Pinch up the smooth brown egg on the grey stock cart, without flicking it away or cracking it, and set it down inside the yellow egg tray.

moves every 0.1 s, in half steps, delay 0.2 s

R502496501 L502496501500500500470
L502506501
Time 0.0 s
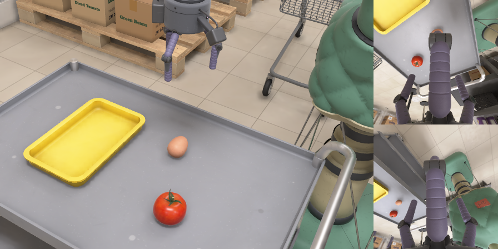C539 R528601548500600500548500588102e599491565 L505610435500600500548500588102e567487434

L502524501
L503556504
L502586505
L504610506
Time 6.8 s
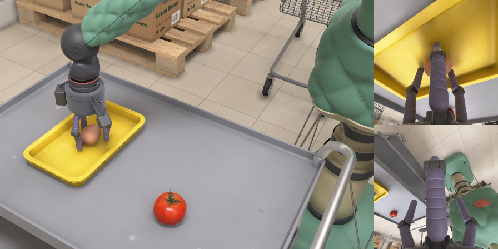C539 R528601548500600500548500588102e599491565 L454664442500600500548500588062e525551443

L500420500
L502398501
L502388501
L504388502
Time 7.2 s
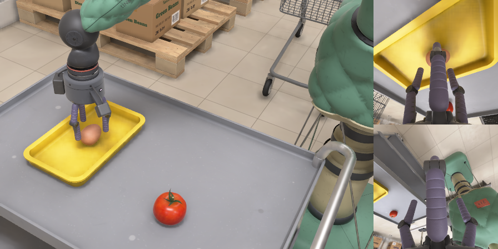C539 R528601548500600500548500588102e599491565 L454655442500600500548500588062e526545442

L502398501
L502420501
L502444501
L504470502
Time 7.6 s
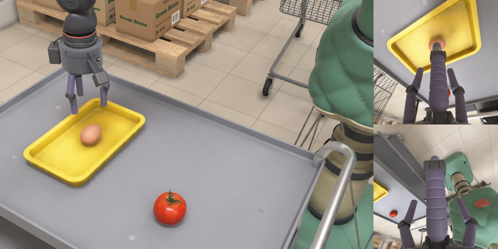C539 R528601548500600500548500588102e599491565 L454637442499600500548500588062e529531442

hold
hold
hold
hold
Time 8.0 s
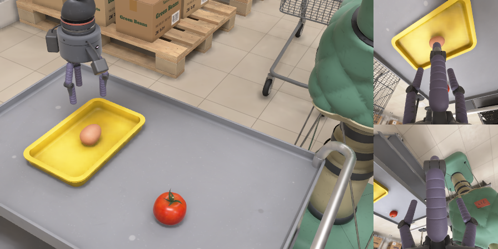C539 R528601548500600500548500588102e599491565 L454632442500600500548500588062e530527442

hold
hold
hold
hold
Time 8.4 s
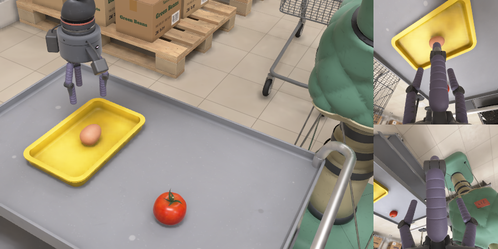C539 R528601548500600500548500588102e599491565 L454632442500600500548500588062e530527442

hold
hold
hold
hold
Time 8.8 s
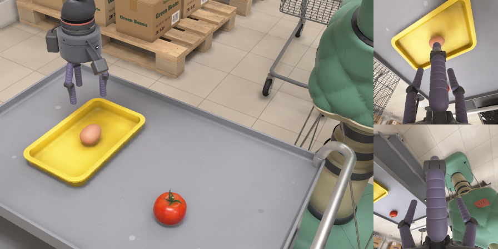C539 R528601548500600500548500588102e599491565 L454632442500600500548500588062e530527442

done
